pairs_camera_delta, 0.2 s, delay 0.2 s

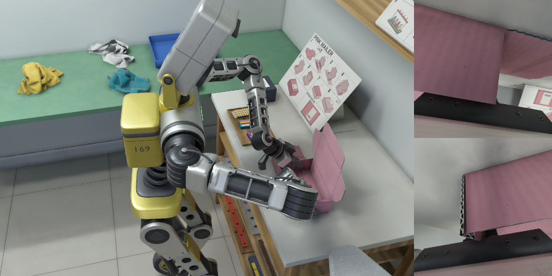R 373 250 1392, 58 57 58, -10 -66 75, 10. L 357 100 1538, 77 43 47, -10 -65 75, 2. Base. Camera 1121, 0 -75 -66

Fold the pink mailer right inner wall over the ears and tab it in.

R: position x=+1 y=+18 z=+16 rotation rx=-0.1 ry=+0.5 rz=-0.8 grip=-1 | L: position x=-1 y=+8 z=+6 rotation rx=+0.1 ry=-0.3 rz=+1.0 grip=-2
